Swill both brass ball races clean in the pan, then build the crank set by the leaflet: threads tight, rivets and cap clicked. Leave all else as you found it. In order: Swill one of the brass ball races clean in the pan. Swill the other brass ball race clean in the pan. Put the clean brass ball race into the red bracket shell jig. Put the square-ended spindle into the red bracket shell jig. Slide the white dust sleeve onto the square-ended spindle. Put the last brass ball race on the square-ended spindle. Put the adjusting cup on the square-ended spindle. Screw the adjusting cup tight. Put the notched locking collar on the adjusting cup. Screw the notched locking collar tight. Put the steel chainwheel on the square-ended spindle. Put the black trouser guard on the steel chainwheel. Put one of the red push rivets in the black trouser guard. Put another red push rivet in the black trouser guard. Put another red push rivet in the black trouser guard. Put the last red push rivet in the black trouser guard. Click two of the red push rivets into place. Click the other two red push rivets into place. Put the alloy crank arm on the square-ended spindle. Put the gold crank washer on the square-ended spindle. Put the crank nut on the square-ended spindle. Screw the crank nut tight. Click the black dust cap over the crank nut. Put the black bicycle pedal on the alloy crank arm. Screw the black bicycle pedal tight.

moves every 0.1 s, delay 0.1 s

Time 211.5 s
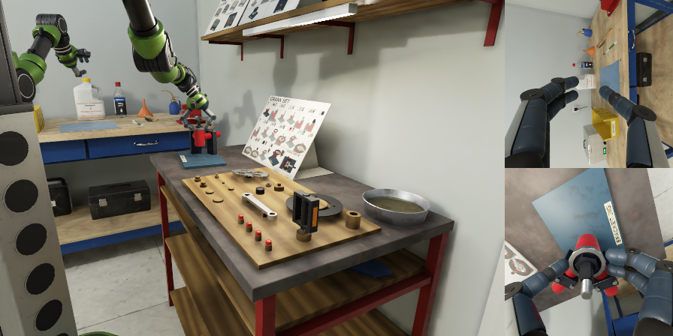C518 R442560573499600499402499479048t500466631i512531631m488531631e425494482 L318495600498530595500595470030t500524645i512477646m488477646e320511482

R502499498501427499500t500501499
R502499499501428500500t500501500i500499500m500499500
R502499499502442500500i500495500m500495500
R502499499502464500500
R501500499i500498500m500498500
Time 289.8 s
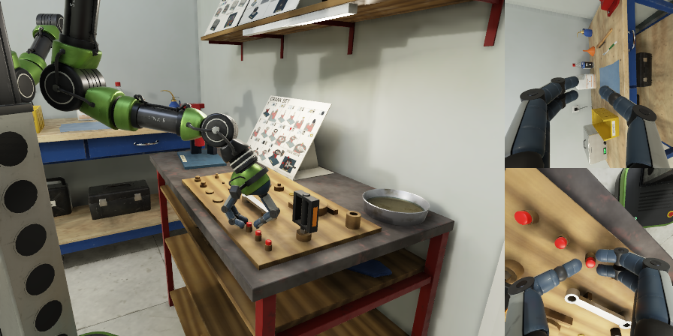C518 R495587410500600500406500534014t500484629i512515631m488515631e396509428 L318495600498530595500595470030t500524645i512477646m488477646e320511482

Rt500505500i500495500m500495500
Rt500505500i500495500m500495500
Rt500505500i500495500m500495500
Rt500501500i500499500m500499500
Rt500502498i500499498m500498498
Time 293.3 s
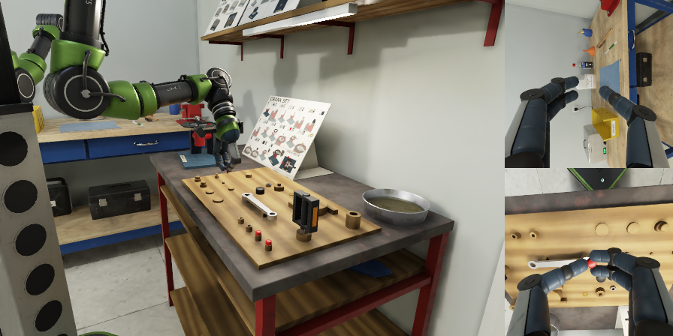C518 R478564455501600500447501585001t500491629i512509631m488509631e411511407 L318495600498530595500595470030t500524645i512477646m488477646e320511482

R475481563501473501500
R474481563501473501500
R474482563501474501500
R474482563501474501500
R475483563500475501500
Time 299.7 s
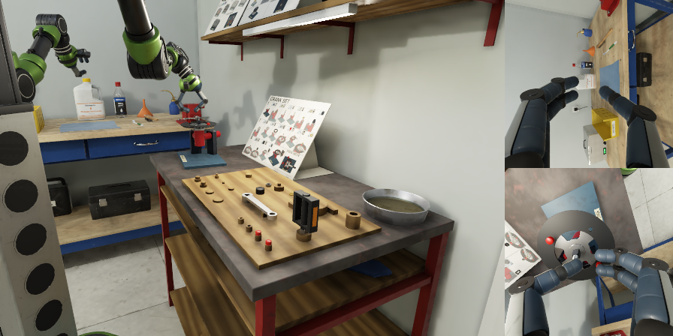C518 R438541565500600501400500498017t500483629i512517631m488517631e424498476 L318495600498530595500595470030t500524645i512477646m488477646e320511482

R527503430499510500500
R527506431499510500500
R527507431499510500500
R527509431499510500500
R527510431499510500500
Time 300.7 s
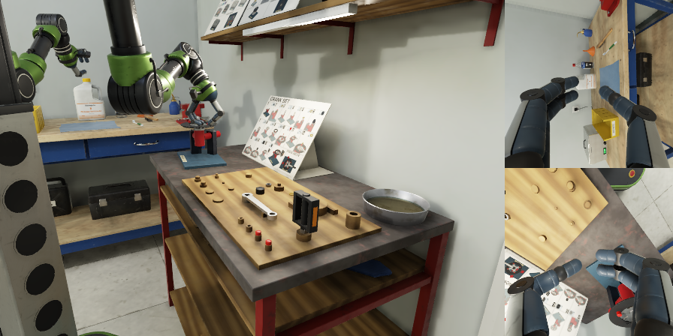C518 R459547510499600501404499529018t500482629i512517631m488517631e427513430 L318495600498530595500595470030t500524645i512477646m488477646e320511482

R526514434500518499500
R525515434499521499500
R525515434499523500500
R525515434499524500500
R525516434499524500500
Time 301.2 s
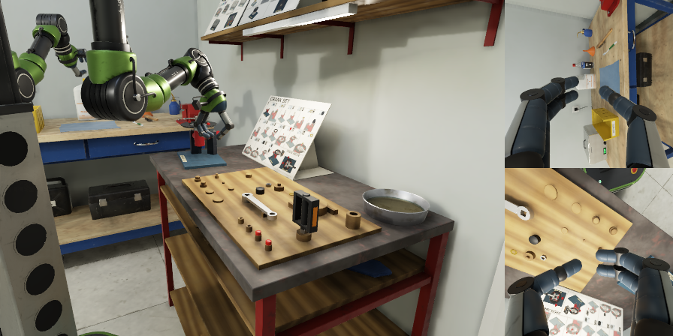C518 R469553483500600501416499554018t500482629i512517631m488517631e420513413 L318495600498530595500595470030t500524645i512477646m488477646e320511482

R525516435499524500500
R525517435499525499500
R525517435499525499500
R525518435499525499500
R525518435499525499500
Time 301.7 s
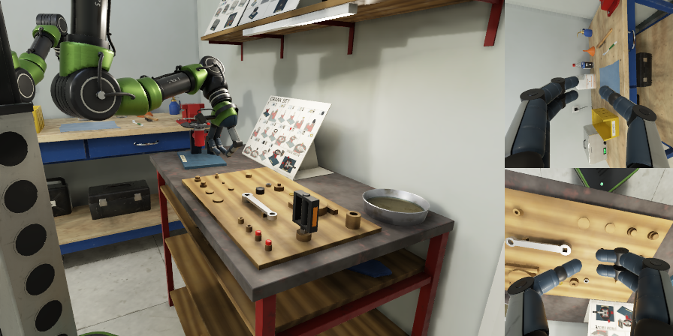C518 R479560457499600501440499580018t500482629i512517631m488517631e409511408 L318495600498530595500595470030t500524645i512477646m488477646e320511482

R525519435499524499500
R524519439499518499500
R521518444499508499500
R519516452499496499500
R516513459499485499500
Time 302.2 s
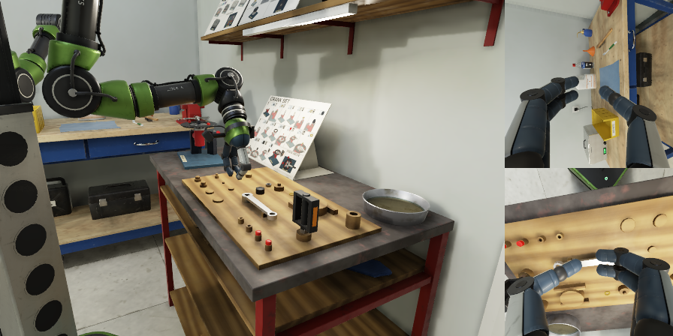C518 R488567432499600501461499592018t500482629i512517631m488517631e402510415 L318495600498530595500595470030t500524645i512477646m488477646e320511482

R514512464499479499500
R513512466499476499500
R513512466499475499500
R514512467500474499500
R514512467500474499500
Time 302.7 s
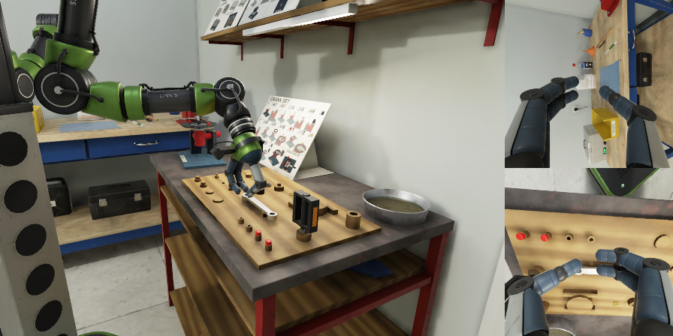C518 R493572418499600501437499578018t500482629i512517631m488517631e397509421 L318495600498530595500595470030t500524645i512477646m488477646e320511482

R513513467500474499500
R513514468499475499500
R512515469499476499500
R511515472499480499500
R510516475500485499500
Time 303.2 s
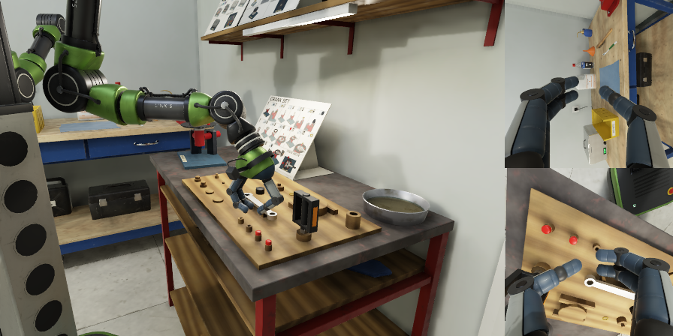C518 R498578405499600501414499551018t500482629i512517631m488517631e400510429 L318495600498530595500595470030t500524645i512477646m488477646e320511482

R507513482500491499500
R504509489
hold
hold
hold
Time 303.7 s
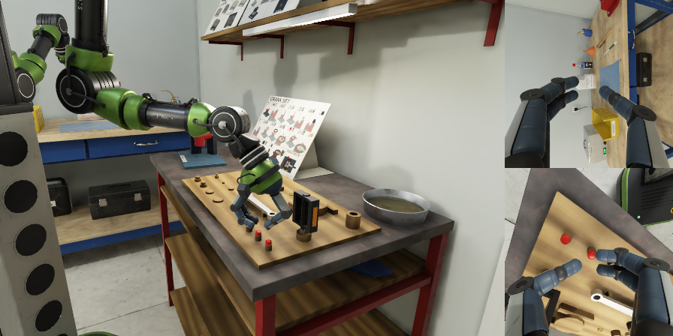C518 R500582400500600500409500541018t500482629i512517631m488517631e403511430 L318495600498530595500595470030t500524645i512477646m488477646e320511482

hold
hold
hold
R499501500
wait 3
R499504500500499500500
R498508499
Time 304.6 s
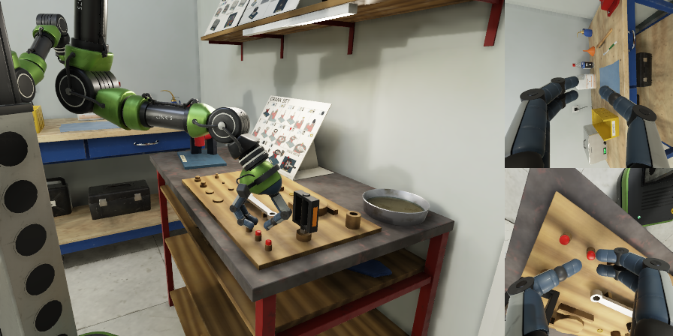C518 R500583400500600500409500541018t500482629i512517631m488517631e403511430 L318495600498530595500595470030t500524645i512477646m488477646e320511482

R498512499
R499513499
R500510499
hold
hold
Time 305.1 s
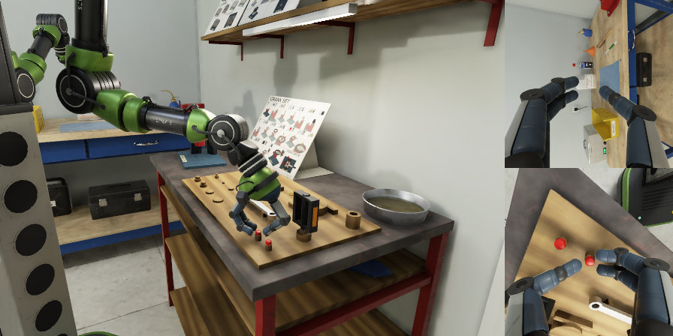C518 R499587400500600500409500540018t500482629i512517631m488517631e403511430 L318495600498530595500595470030t500524645i512477646m488477646e320511482

Rt500504500i500495500m500496500
Rt500505500m500495500
Rt500505500i500495500m500495500
Rt500505500i500495500m500495500
Rt500505500i500495500m500495500
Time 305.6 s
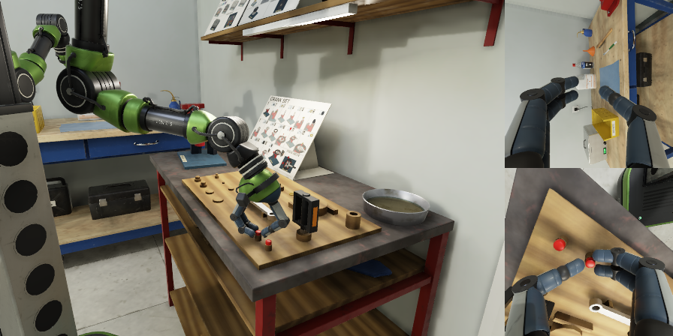C518 R500587400500600500409500540008t500487629i512512631m488513631e403511430 L318495600498530595500595470030t500524645i512477646m488477646e320511482

Rt500505500i500495500m500495500
Rt500499500i500497500m500497500
Rt500502498i500498498m500499498
Rt500503497m500499498
Rt500505497i500498498m500498498
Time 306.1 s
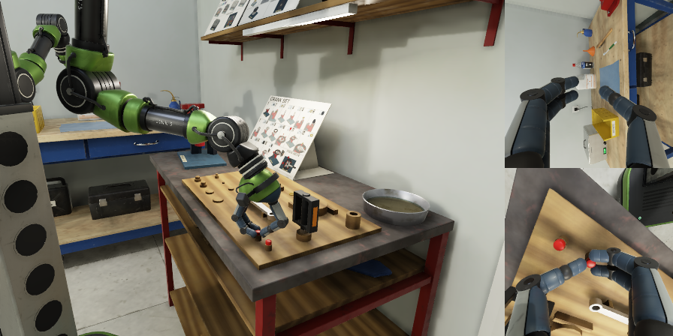C518 R500587400500600500409500540003t500489630i512509631m488509631e403511430 L318495600498530595500595470030t500524645i512477646m488477646e320511482

Rt500504499
Rt500503499
hold
hold
R500496499
R499491500
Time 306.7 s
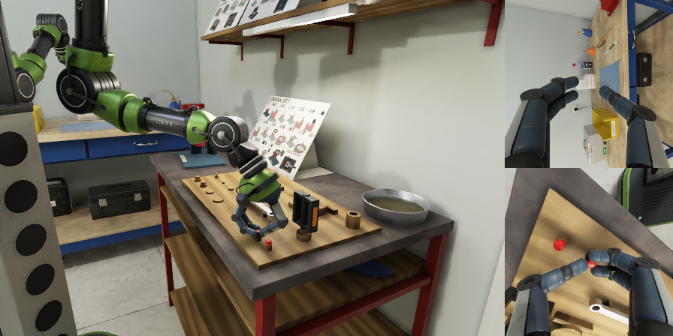C518 R500587400500600500409500540002t500490629i512509631m488509630e403511430 L318495600498530595500595470030t500524645i512477646m488477646e320511482

R499487501500502500500
R497485504500505500500
R495484512500510500500
R492483519500516500500
R489484525500521500500
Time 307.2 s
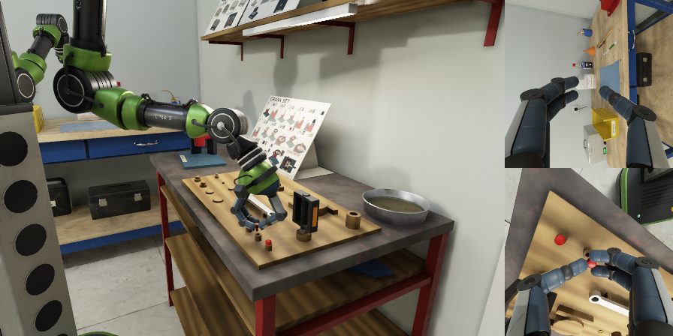C518 R499582402500600500411500546002t500490629i512509631m488509630e400510429 L318495600498530595500595470030t500524645i512477646m488477646e320511482

R487485528500524500500
R487486530500525500500
R488487531500525500500
R487488532500525500500
R487488532500525500500
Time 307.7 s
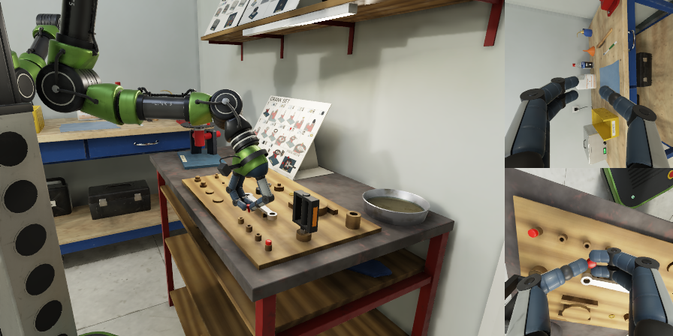C518 R494576414500600500431500573002t500490629i512509631m488509630e396509421 L318495600498530595500595470030t500524645i512477646m488477646e320511482

R487489533501525500500
R487489533501525500500
R486489534501524501500
R484489537501521501500
R481487545501510501500
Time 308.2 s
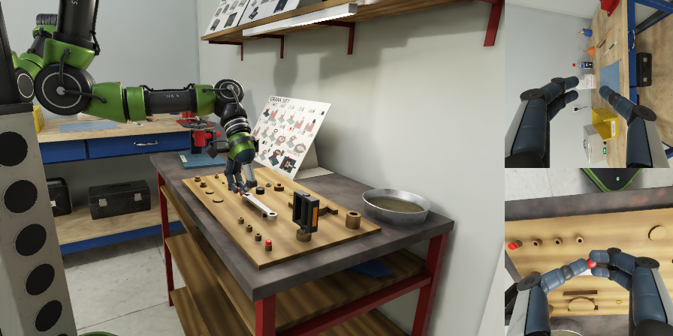C518 R488572428501600499460501592002t500490629i512509631m488509630e401510414 L318495600498530595500595470030t500524645i512477646m488477646e320511482

R478485553501497501500
R475484559501485501500
R474484561501479501500
R473484562501476501500
R474484562501475501500
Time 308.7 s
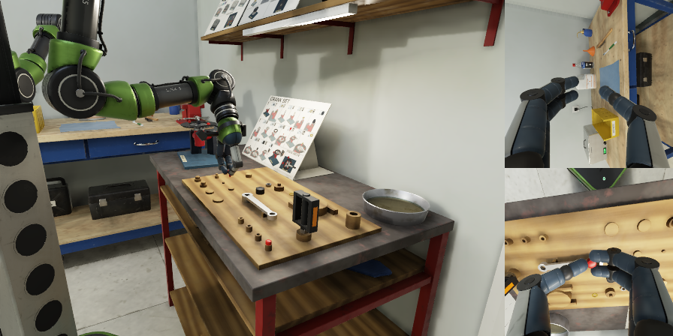C518 R480566450501600499452502588002t500490629i512509631m488509630e409511407 L318495600498530595500595470030t500524645i512477646m488477646e320511482

R474485563501474502500
R474486562501474502500
R473486563501474502500
R473486562501474502500
R473486563501475501500
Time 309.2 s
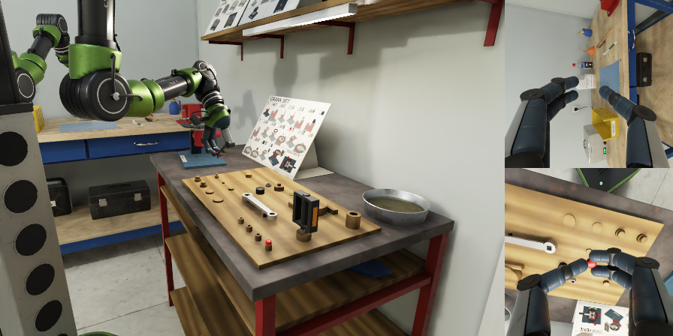C518 R470560476501600499425501566002t500490629i512509631m488509630e420513411 L318495600498530595500595470030t500524645i512477646m488477646e320511482

R473486563501476501500
R473486564501478501500
R472486565501481501500
R472487565501483501500
R472487566501484501500
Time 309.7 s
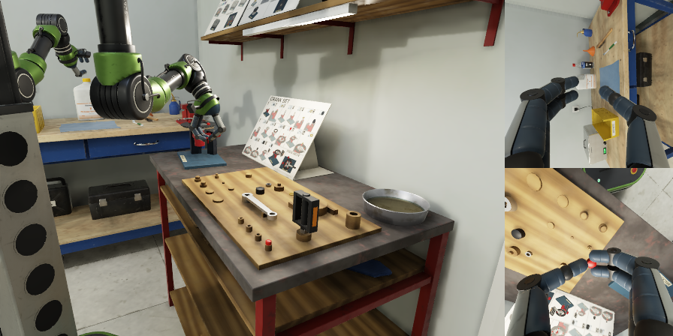C518 R459554502501600499408501540002t500490629i512509631m488509630e426514428 L318495600498530595500595470030t500524645i512477646m488477646e320511482

R472488565501485501500
R472488565501487501500
R472488565501490501500
R473489566501492500500
R473490566501492500500
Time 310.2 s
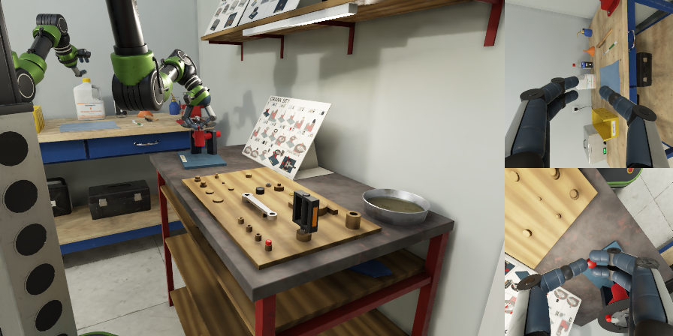C518 R448550529500600500403500523002t500490629i512509631m488509630e426510451 L318495600498530595500595470030t500524645i512477646m488477646e320511482

R473492565500492500500
R473494563500493501500
R475497558501494501500
R480502546501495501500
R486506532
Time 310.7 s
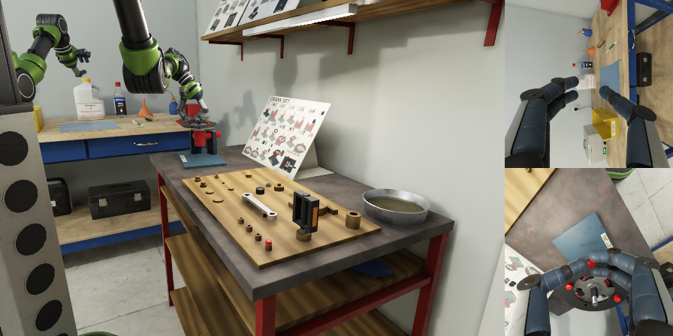C518 R438548556500600499401500513002t500490629i512509631m488509630e423499474 L318495601498530595500595470030t500524645i512477646m488477646e320511482

R493505517501498500500
R497503506
hold
hold
hold
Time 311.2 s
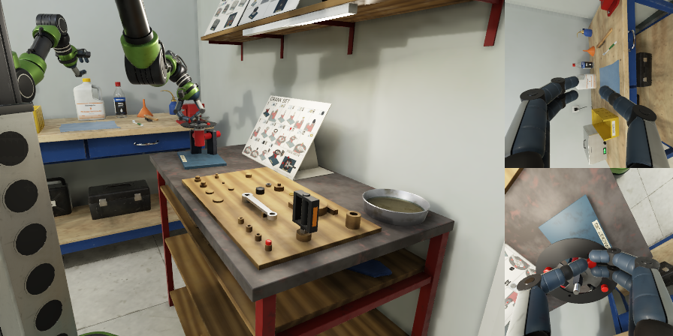C518 R435549562500600500401500510002t500490629i512509631m488509630e422497477 L318495600498530595500595470030t500524645i512477646m488477646e320511482

hold
hold
R501499499
hold
R502498498
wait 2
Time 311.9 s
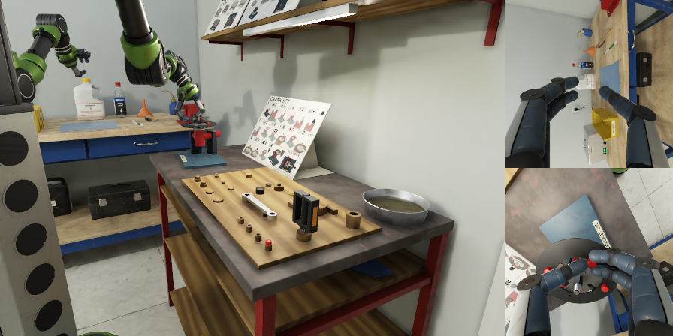C518 R436549562500600500401500510002t500490629i512509631m488509630e423497477 L318495600498530595500595470030t500524645i512477646m488477646e320511482

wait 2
R500501499
R500502499
R501504499
R501505499
R501506498
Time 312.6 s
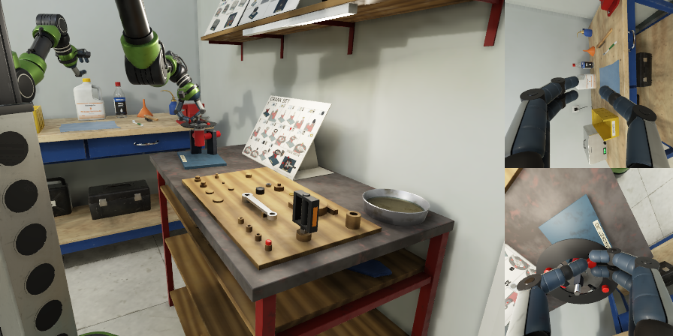C518 R436550562500600500401500510002t500490629i512509631m488509630e423497477 L318495600498530595500595470030t500524645i512477646m488477646e320511482

R501506498
R500505498
R500505499
R500504499t500502499i500498499m500499499
Rt500498500i500502500m500502500
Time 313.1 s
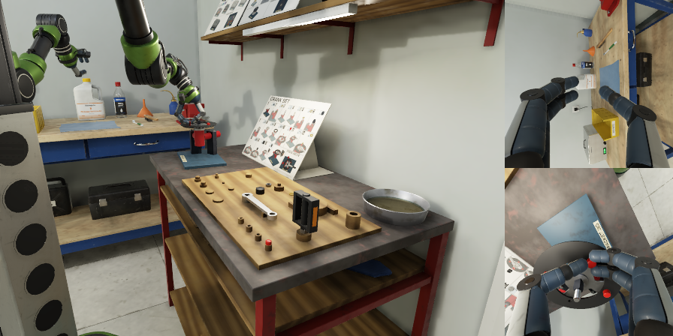C518 R436553562500600500401500510002t500490629i512509631m488509630e423497477 L318495600498530595500595470030t500524645i512477646m488477646e320511482

Rt500494500i500506500m500505500
Rt500493500i500506500m500506500
Ri500506500m500506500
Ri500504500
Ri500502500
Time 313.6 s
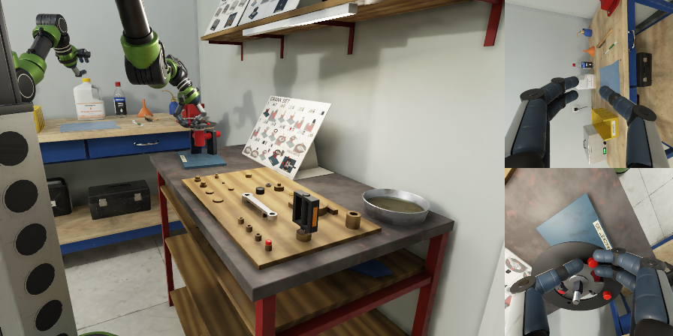C518 R436553562500600500401500510015t500483629i512516631m488516630e423497477 L318495600498530595500595470030t500524645i512477646m488477646e320511482

Rm500500501
Ri500499500m500499500
Rm500499500
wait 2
R503492493500501500500
R506485486500502500500
R513482469500503500500
R519485453500504500500t500499500i500501500m500501500
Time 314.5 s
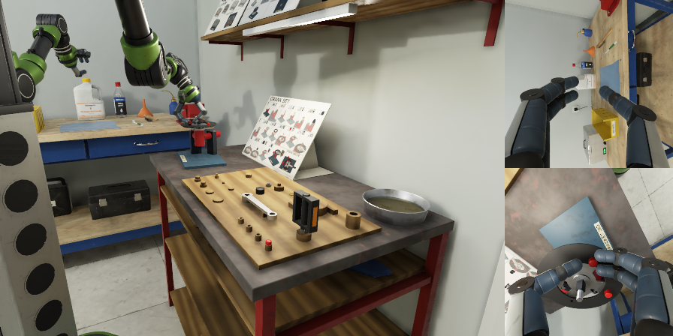C518 R437550559500600500401500512016t500483629i512516631m488516631e423499474 L318495601498530595500595470030t500524645i512477646m488477646e320511482

R525491440500505500500
R528496434500506500500
R529500432500506500500
R528503432499506500500
R528506433499507500500
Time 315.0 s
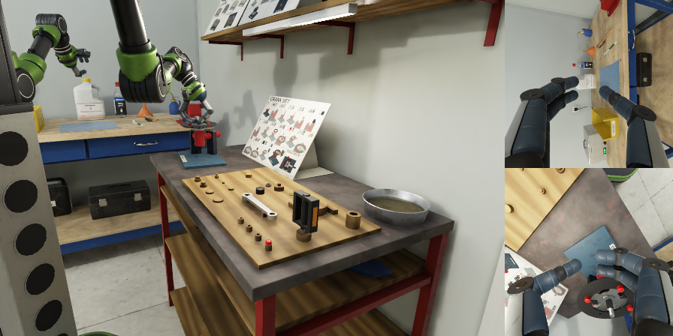C518 R447548533500600501402500520018t500482629i512517631m488517631e426510452 L318495600498530595500595470030t500524645i512477646m488477646e320511482

R528507433499508500500
R528508432499510500500
R527508432500511500500
R527509432500514500500
R527510433500516499500
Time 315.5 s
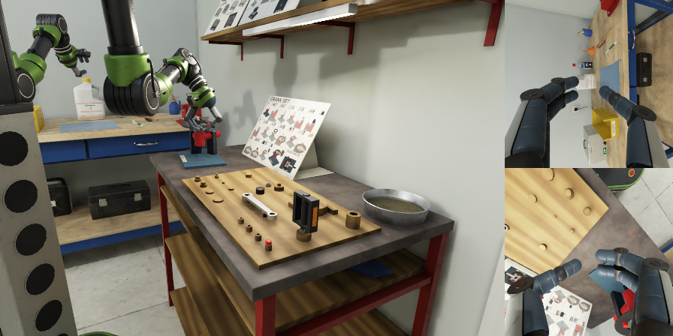C518 R458551506499600501406499533018t500482629i512517631m488517631e426514428 L318495600498530595500595470030t500524645i512477646m488477646e320511482

R527511433499519499500
R527511434499520499500
R527511435499522500500
R526511437499524500500
R525512438499525500500
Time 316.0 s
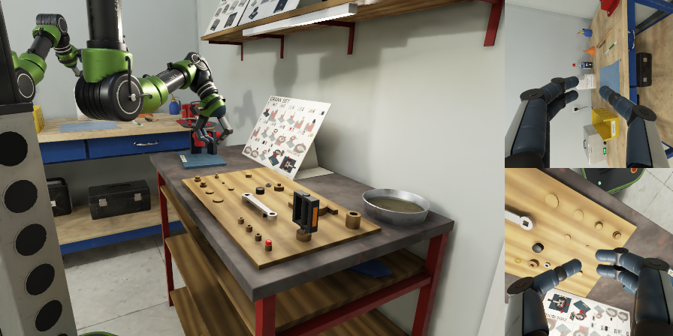C518 R469556479499600501419499558018t500482629i512517631m488517631e420513412 L318495600498530595500595470030t500524645i512477646m488477646e320511482

R525512439500525499500
R525512439500525499500
R525513439499525499500
R525513439499525500500
R525513439499524500500
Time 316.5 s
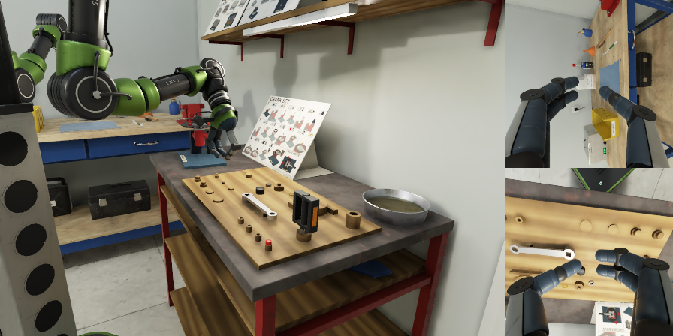C518 R479561455500600501444499583018t500482629i512517631m488517631e409511407 L318495600498530595500595470030t500524645i512477646m488477646e320511482

R525514438499523500500
R526515437499521499500
R527516435499514499500
R528517434
R528518434499500499500
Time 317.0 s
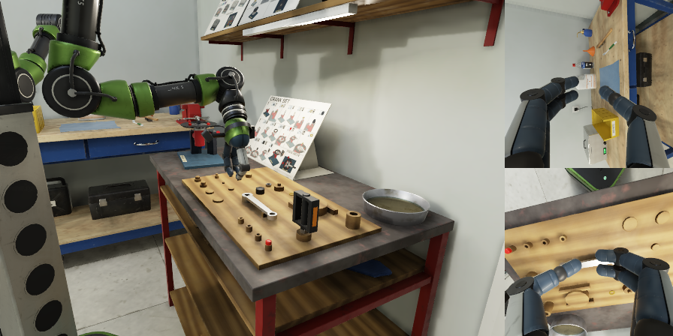C518 R488567429499600501467499594018t500482629i512517631m488517631e402510415 L318495600498530595500595470030t500524645i512477646m488477646e320511482

R528518434499496499500
R528519434499494499500
R527520435499493499500
R527522437499492499500
R525523440498493499500
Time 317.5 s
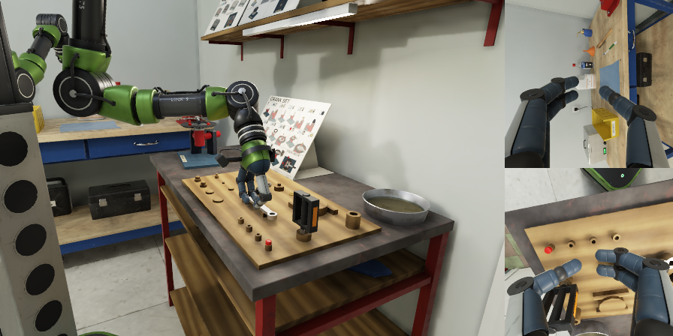C518 R499575403499600502461498592018t500482629i512517631m488517631e407512425 L318495600498530595500595470030t500524645i512477646m488477646e320511482

R521523451498495499500
R515521464
R509514480
hold
hold
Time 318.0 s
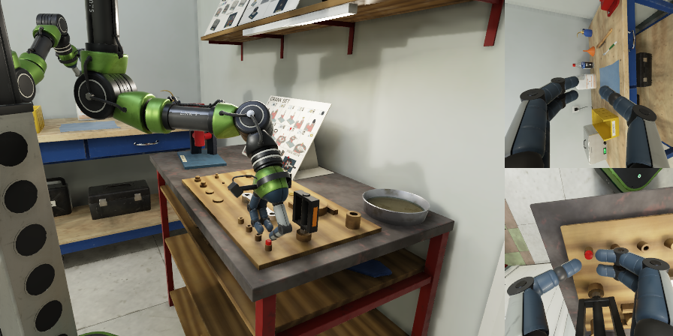C518 R505582390500600500457500590018t500482629i512517631m488517631e415513427 L318495600498530595500595470030t500524645i512477646m488477646e320511482

R500500498
hold
hold
R500504499
R499509499500499500500
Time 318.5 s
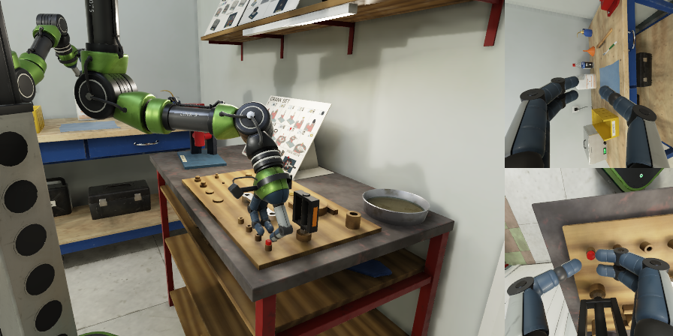C518 R505583389500600500457500590018t500482629i512517631m488517631e415513427 L318495600498530595500595470030t500524645i512477646m488477646e320511482

R499513499
R499514499
R500510499
hold
hold
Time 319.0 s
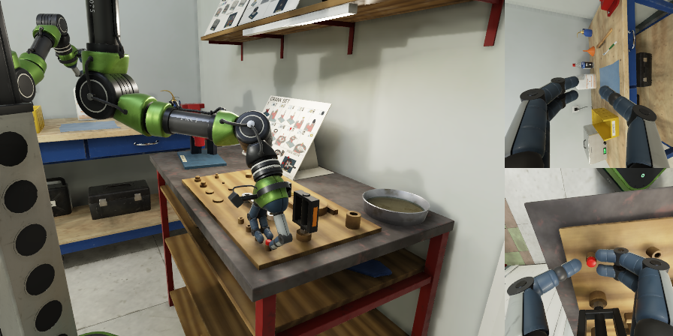C518 R504587389500600500456500590018t500482629i512517631m488517631e415513426 L318495600498530595500595470030t500524645i512477646m488477646e320511482

Rt500504500i500496500m500496500
Rt500505500i500495500m500495500
Rt500505500i500495500m500495500
Rt500505500i500495500m500495500
Rt500505500i500495500m500495500
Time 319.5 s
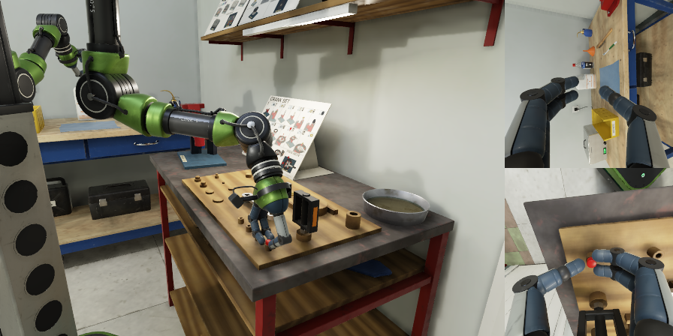C518 R505587389500600500456500590007t500488629i512511631m488512631e415513426 L318495600498530595500595470030t500524645i512477646m488477646e320511482

Rt500505500i500495500m500495500
Rt500499500i500495500m500497500
Rt500501499i500499499m500499499
Rt500503498i500498498m500497498
Ri500498498
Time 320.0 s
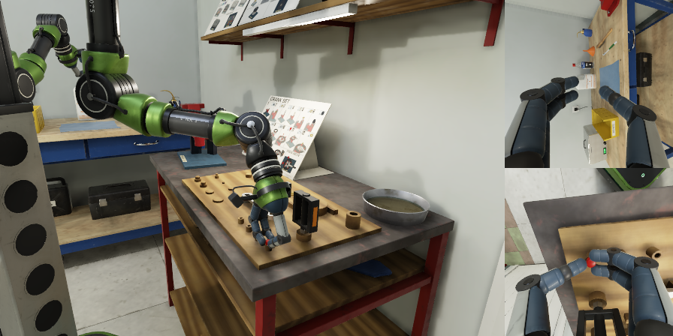C518 R504587389500600500456500590003t500489630i512509631m488510631e415513426 L318495600498530595500595470030t500524645i512477646m488477646e320511482

hold
hold
R500496499
R500492499
R500487502
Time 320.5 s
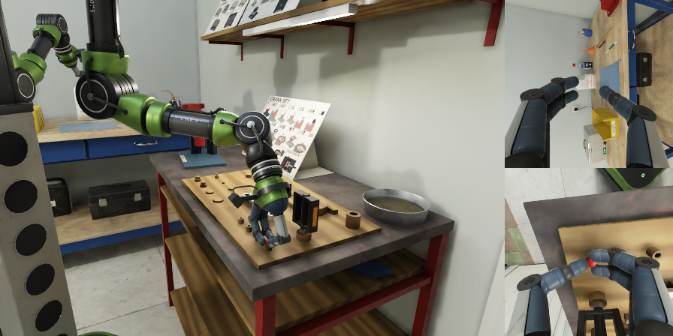C518 R505586389500600500456500590002t500490629i512509631m488509631e415513426 L318495600498530595500595470030t500524645i512477646m488477646e320511482

R498484508501499500500
R497480523501496500500
R496477540500493500500
R495476554500491500500
R494476562500490500500
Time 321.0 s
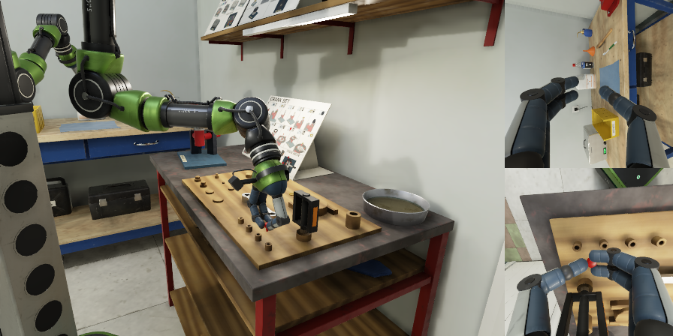C518 R504578400500600499451501587001t500490629i512509631m488509631e410512426 L318495600498530595500595470030t500524645i512477646m488477646e320511482

R493478566501489500500
R492479567501489500500
R491481568501488500500
R490482568501488500500
R489482569501488501500
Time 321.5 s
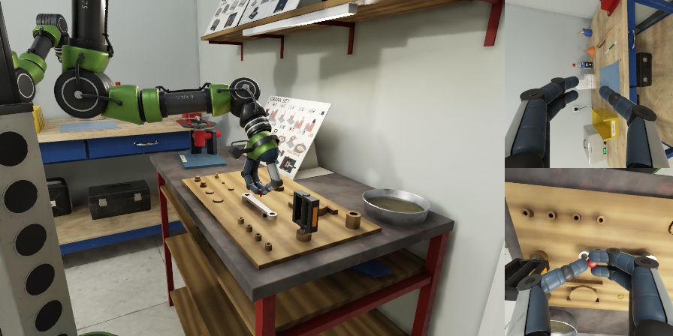C518 R501570427501600499438501578001t500491629i512508630m488509631e407512419 L318495600498530595500595470030t500524645i512477646m488477646e320511482

R489482569502488501500
R488483569502488501500
R487483569501488500500
R486483569501488501500
R485483569501488501500
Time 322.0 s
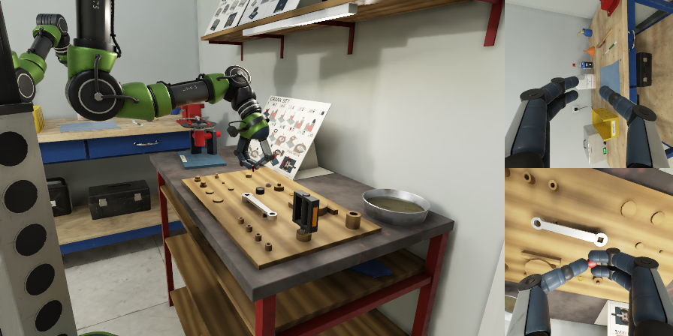C518 R497563455501600499425501567001t500491629i512508630m488509631e415513416 L318495600498530595500595470030t500524645i512477646m488477646e320511482

R484484568501488501500
R483485568501488501500
R483485568501488500500
R482485569501488500500
R481485568501488500500
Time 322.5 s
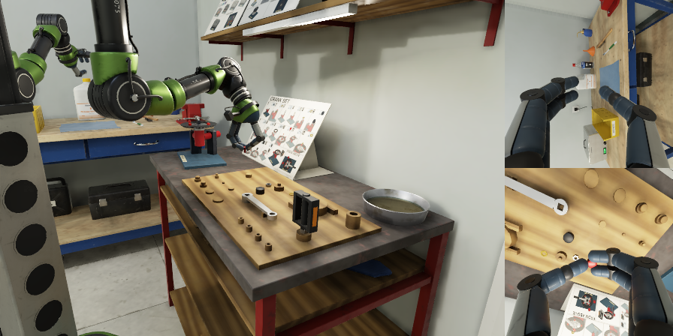C518 R491557483501600499415501553001t500491629i512508630m488509631e425514424 L318495600498530595500595470030t500524645i512477646m488477646e320511482

R479485568501488501500
R478485567501487501500
R477485567501487501500
R476486566501487501500
R476486565501488501500
